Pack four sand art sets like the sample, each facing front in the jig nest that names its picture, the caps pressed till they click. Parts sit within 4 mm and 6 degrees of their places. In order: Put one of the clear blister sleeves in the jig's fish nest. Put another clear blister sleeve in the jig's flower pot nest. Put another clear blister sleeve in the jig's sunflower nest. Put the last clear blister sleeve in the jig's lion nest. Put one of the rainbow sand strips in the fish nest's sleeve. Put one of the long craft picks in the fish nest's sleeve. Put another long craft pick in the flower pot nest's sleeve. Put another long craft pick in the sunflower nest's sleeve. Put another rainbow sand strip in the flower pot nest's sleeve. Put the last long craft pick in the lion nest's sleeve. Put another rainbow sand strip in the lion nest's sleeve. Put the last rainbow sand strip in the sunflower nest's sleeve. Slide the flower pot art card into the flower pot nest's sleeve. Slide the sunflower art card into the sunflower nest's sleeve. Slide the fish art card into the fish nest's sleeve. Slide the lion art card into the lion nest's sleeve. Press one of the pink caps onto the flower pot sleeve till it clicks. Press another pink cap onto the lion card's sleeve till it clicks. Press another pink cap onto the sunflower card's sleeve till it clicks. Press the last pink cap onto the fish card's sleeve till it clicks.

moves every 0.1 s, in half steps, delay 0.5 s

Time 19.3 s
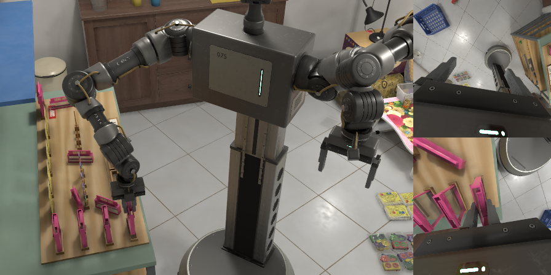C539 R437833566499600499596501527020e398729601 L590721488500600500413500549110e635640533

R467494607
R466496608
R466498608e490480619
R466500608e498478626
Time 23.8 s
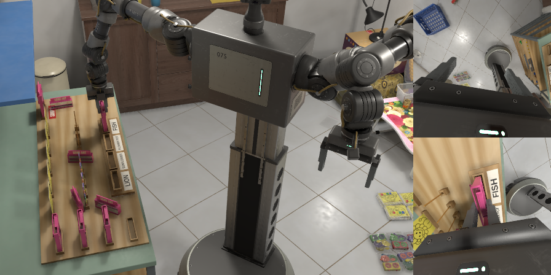C539 R391833708501600500596499527020e413704715 L589721488500600500413500549110e635640533

hold
hold
hold
R500500500
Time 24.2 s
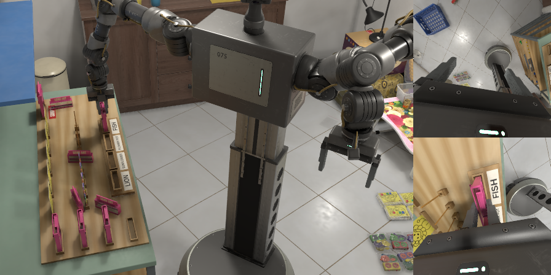C539 R392836708501600500596499527020e411707713 L590721488500600500413500549110e635640533

hold
hold
hold
hold
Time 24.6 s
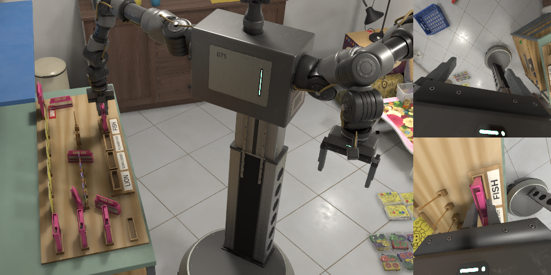C539 R392837708501600500596499527020e411707712 L590721488500600500413500549110e635640533

hold
hold
R500500500500500500518
hold
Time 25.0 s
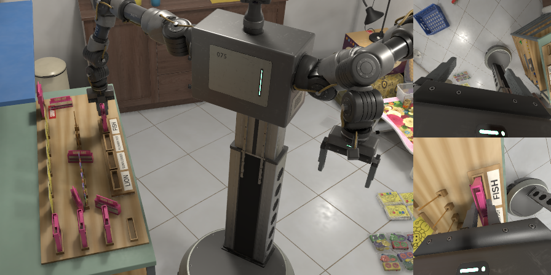C539 R392837708501600500596499527020e411707712 L589721488500600500413500549110e635640533

hold
hold
hold
hold
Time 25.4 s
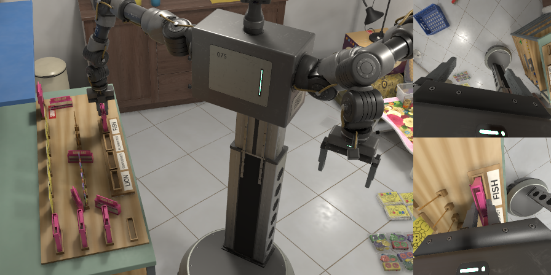C539 R392837708501600500596499527020e411707712 L590721488500600500413500549110e635640533

R500492500
R500478500
R502466501
R501462498
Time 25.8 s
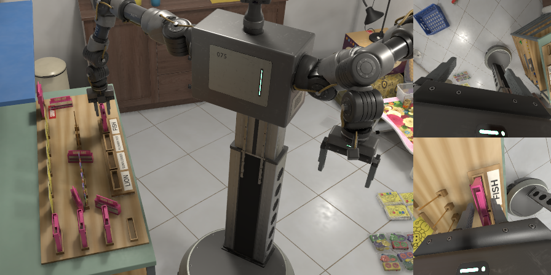C539 R392837708501600500596499527038e411707712 L590721488500600500413500549110e635640533

R502462491
R503464477
R508472458
R511486440e500500500
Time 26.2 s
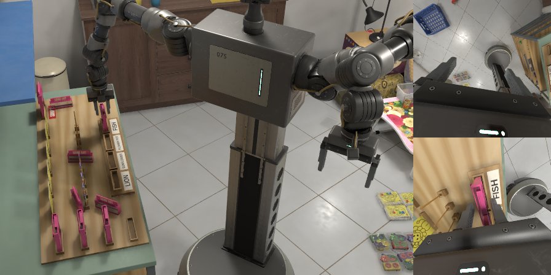C539 R391835708501600500596499527038e412706713 L589721488500600500413500549110e635640533

R513498421
R515502400
R518504392
R519504388
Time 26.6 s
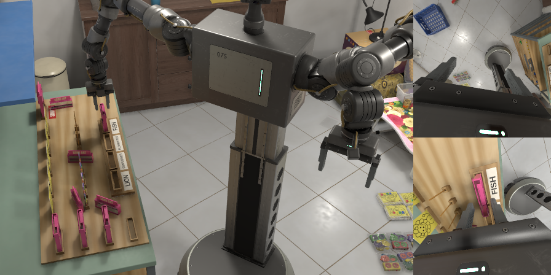C539 R392827706501600500596499527038e415700716 L590721489500600500413500549110e635640533

R519504388
R519502388
R519504388
R520504391
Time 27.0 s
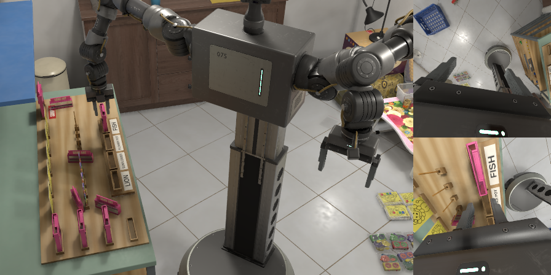C539 R395825687501600500596499527038e411702712 L590721489500600500413500549110e635640533

R519504388
R519504385
R521504386
R519504388
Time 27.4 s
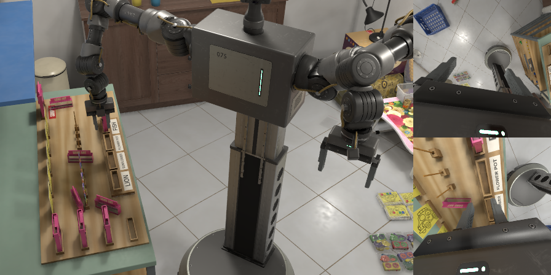C539 R399826664501600500596499527038e401709700 L590721488500600500413500549110e635640533

R520504391e467528393
R519502388
R518502387
R521504389
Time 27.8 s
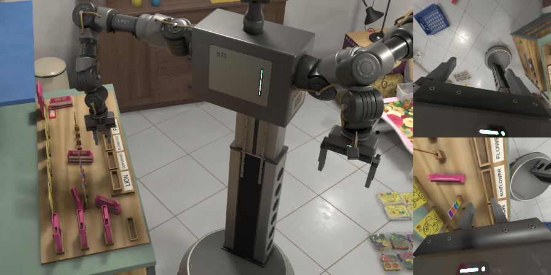C539 R403827643501600500596499527038e394715687 L590721489500600500413500549110e635640533

R519504388
R519504388
R520504391
R519504388e515510390
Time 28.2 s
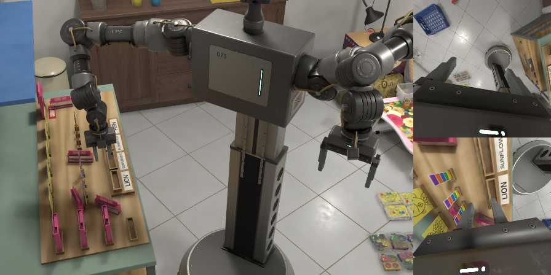C539 R407828617501600500596499527038e386722659 L590721488500600500413500549110e635640533

R519506388e521508392
R518508390e529512395
R518510400e532514408
R516510411
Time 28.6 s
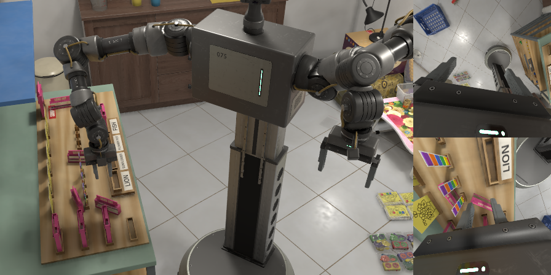C539 R411829594501600501596499527038e387727636 L590721488500600500413500549110e635640533

R512508433
R508506451499500502500
R506504469
R503502487
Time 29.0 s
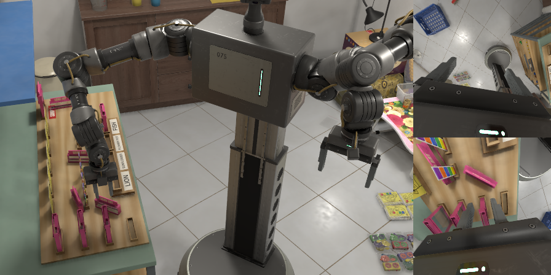C539 R415830571501600501596499527038e392729614 L590721488500600500413500549110e635641533

hold
hold
hold
R500500500
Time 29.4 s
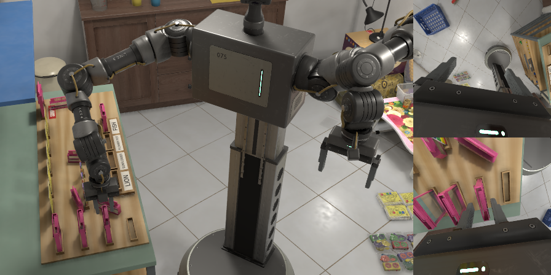C539 R418832557500600501596499527038e397731604 L590721488500600500413500549110e635641533

hold
hold
R500512503
R500524503
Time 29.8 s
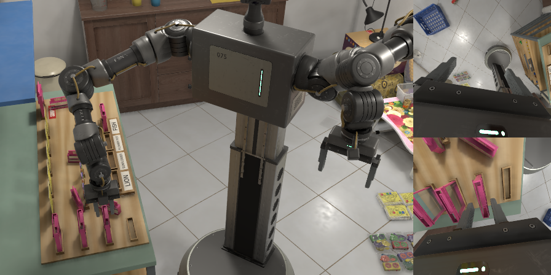C539 R418832556500600500596500527038e397731604 L590721488500600500413500549110e635641533

R500530503
R500530500
R500528500
R500522500
R500512500
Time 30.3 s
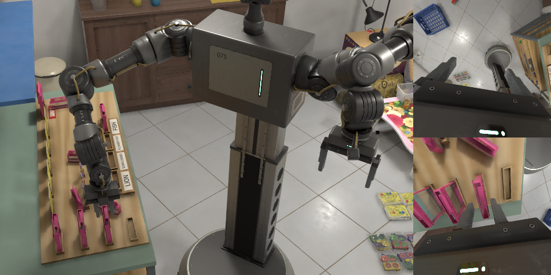C539 R418835557500600500596500527038e398733604 L590721488500600500413500549110e635641533

hold
hold
R500500500500500500462
hold
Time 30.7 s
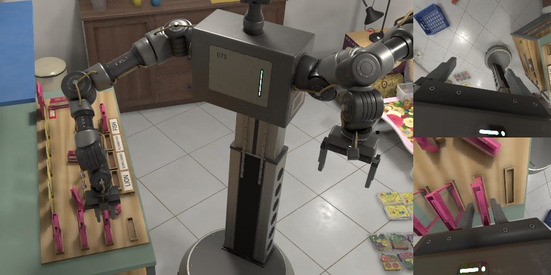C539 R418840557500600500596500527038e399736603 L590721488500600500413500549110e635641533

hold
hold
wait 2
R500496500
R500484500
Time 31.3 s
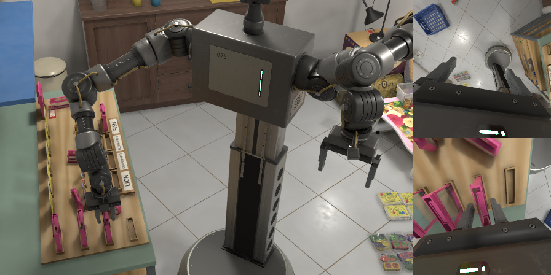C539 R418841557500600500596500527028e399737603 L590721488500600500413500549110e635641533

R499470502
R499458512
R497448526e477462526
R493438545e468454544
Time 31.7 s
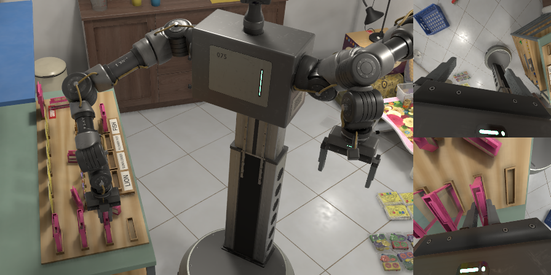C539 R418841557500600500596500527020e399737603 L590721488500600500413500549110e635641533

R491438559e467458555
R489450578e465466574
R487462594e466474588
R484478604e470478596
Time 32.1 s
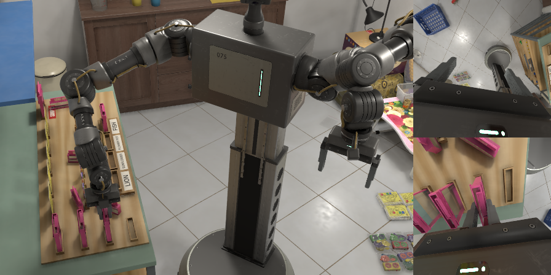C539 R418834558500600500596500527020e396731607 L590721488500600500413500549110e635640533

R484486607e477484601
R485496610
R485500610
R485504610
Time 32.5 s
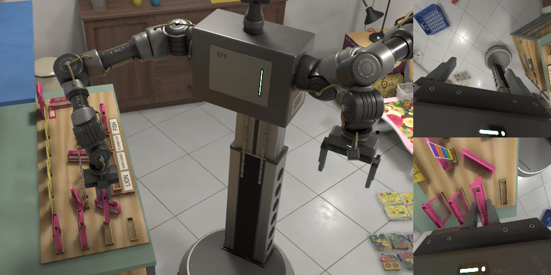C539 R416823572500600500596500527020e389724621 L590721488500600500413500549110e635640533

R484506607
R484508607
R484508607
R484510607
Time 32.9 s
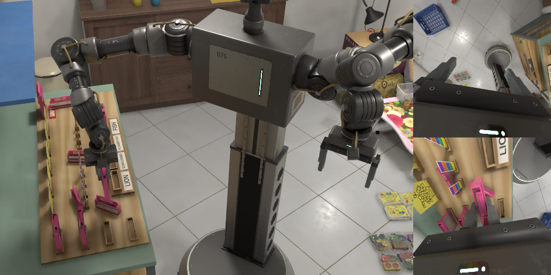C539 R412820594500600500596500527020e385722643 L590721488500600500413500549110e635640533

R484512607
R483512609
R483512609
R485512610
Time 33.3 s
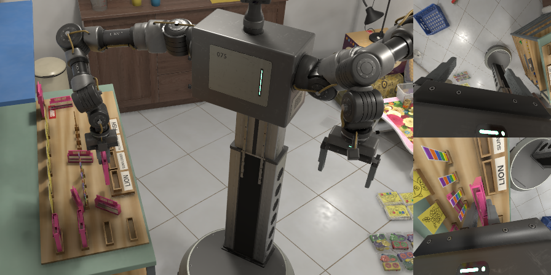C539 R409821617500600500596500527020e387720667 L590721488500600500413500549110e635640533

R486512609e545468581
R484512607e543470575
R483512606e542472563
R487510594e536474548
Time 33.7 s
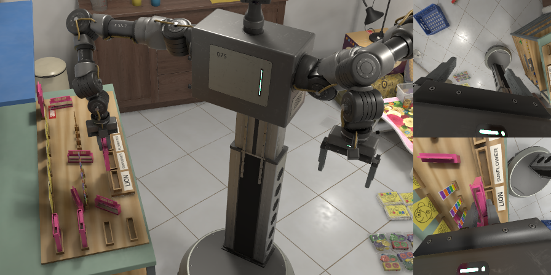C539 R406824636501600500596499527020e392716683 L590721488500600500413500549110e635640533

R489508578e527480534
R493506558e520486523
R493504541e513494515
R497502520e507496508
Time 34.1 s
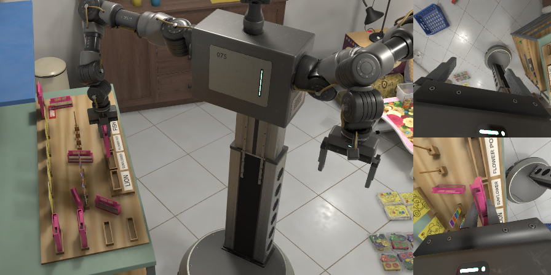C539 R402827662501600500596499527020e403708703 L590721488500600500413500549110e635640533

Re502500501
hold
hold
hold
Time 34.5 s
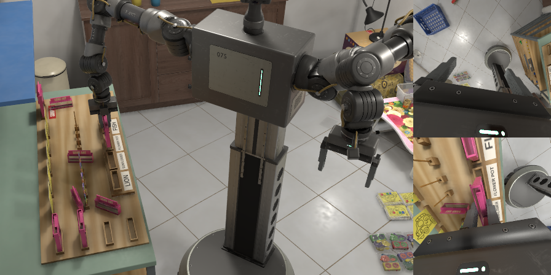C539 R400829677501600500596499527020e407705708 L590721489500600500413500549110e635641533

hold
hold
hold
R500504500
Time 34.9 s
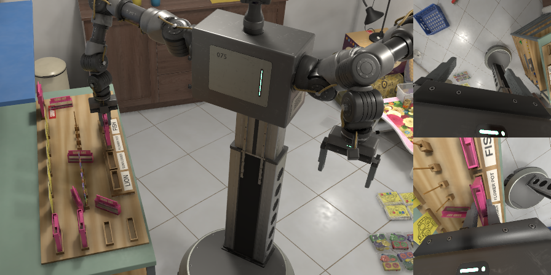C539 R400829678500600500596500527020e408705709 L590721488500600500413500549110e635641533

R501508498502500501500
R501510498
R500510500
R500516500
R502520501
R500508500
R500496500e498490496
